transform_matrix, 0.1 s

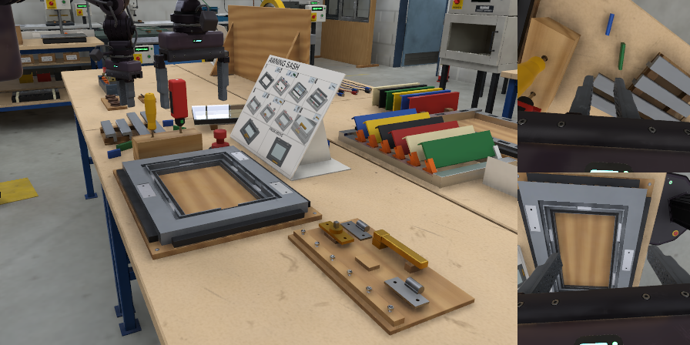R 376 -244 268, 0 0 -100, -96 26 0, 110. L 540 251 156, 0 0 -100, -5 100 0, 26. Base. Camera -175 -889 452, 70 61 -37, 66 -75 0
right matrix: -0.263 -0.965 0.001 0.376 -0.965 0.263 0.001 -0.244 -0.001 -0.001 -1.000 0.268; gripper: 0.110
left matrix: -0.999 -0.045 -0.002 0.540 -0.045 0.999 -0.002 0.251 0.002 -0.002 -1.000 0.156; gripper: 0.026
base: 0.000 0.000 0.000

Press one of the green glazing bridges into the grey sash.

right matrix: -0.263 -0.965 0.001 0.377 -0.965 0.263 0.002 -0.244 -0.002 0.000 -1.000 0.267
left matrix: -0.999 -0.054 0.002 0.539 -0.054 0.999 0.000 0.281 -0.002 -0.001 -1.000 0.110
